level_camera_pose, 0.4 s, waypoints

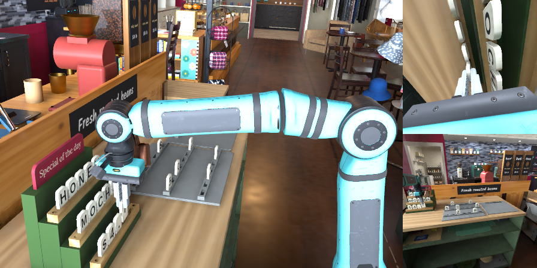R -175 526 850, 2 100 7, -98 1 19, 7. Base. Camera 624, 2 36 93, 100 -5 0
R456631463502600507402501519007 B500500500

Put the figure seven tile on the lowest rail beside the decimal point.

R456632463501600508402500519000
